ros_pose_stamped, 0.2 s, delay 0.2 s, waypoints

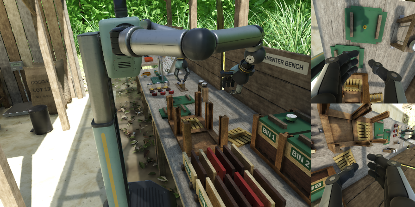R 538 -177 330, -14 62 -77, -9 77 63, 21, tips 0 -20 145, 23 19 146, 0 19 146, -23 19 146. L 405 433 218, 0 1 -100, 99 10 0, 24, tips 0 22 145, 23 -20 147, 0 -20 147, -23 -20 147. Base. Camera 152 -1165 690, 2 93 -38, 99 -6 -8
right_pose: {position: {x: 0.5382, y: -0.1774, z: 0.3299}, orientation: {x: 0.065, y: -0.940, z: -0.332, w: 0.054}}
right_gripper: {position: 0.0213}
right_thumb: {thumb_x: 0.0000, thumb_y: -0.0203, thumb_z: 0.1447}
right_index: {index_x: 0.0230, index_y: 0.0186, index_z: 0.1464}
right_middle: {middle_x: 0.0000, middle_y: 0.0186, middle_z: 0.1464}
right_ring: {ring_x: -0.0230, ring_y: 0.0186, ring_z: 0.1464}
left_pose: {position: {x: 0.4049, y: 0.4326, z: 0.2180}, orientation: {x: -0.670, y: -0.743, z: -0.004, w: 0.002}}
left_gripper: {position: 0.0240}
left_thumb: {thumb_x: 0.0000, thumb_y: 0.0218, thumb_z: 0.1449}
left_index: {index_x: 0.0230, index_y: -0.0198, index_z: 0.1467}
left_middle: {middle_x: 0.0000, middle_y: -0.0198, middle_z: 0.1467}
left_ring: {ring_x: -0.0230, ring_y: -0.0199, ring_z: 0.1468}
base: {forward: 0.0000, left: 0.0000, turn_left: 0.000}

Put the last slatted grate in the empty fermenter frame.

right_pose: {position: {x: 0.5492, y: -0.1899, z: 0.3185}, orientation: {x: 0.133, y: -0.969, z: -0.204, w: 0.038}}
right_gripper: {position: 0.0209}
right_thumb: {thumb_x: 0.0000, thumb_y: -0.0209, thumb_z: 0.1452}
right_index: {index_x: 0.0230, index_y: 0.0187, index_z: 0.1463}
right_middle: {middle_x: 0.0000, middle_y: 0.0187, middle_z: 0.1463}
right_ring: {ring_x: -0.0230, ring_y: 0.0187, ring_z: 0.1463}
left_pose: {position: {x: 0.4045, y: 0.4318, z: 0.2192}, orientation: {x: -0.669, y: -0.744, z: -0.003, w: 0.000}}
left_gripper: {position: 0.0235}
left_thumb: {thumb_x: 0.0000, thumb_y: 0.0227, thumb_z: 0.1451}
left_index: {index_x: 0.0230, index_y: -0.0206, index_z: 0.1468}
left_middle: {middle_x: 0.0000, middle_y: -0.0206, middle_z: 0.1468}
left_ring: {ring_x: -0.0230, ring_y: -0.0206, ring_z: 0.1468}
base: {forward: -0.0005, left: 0.0000, turn_left: 0.000}
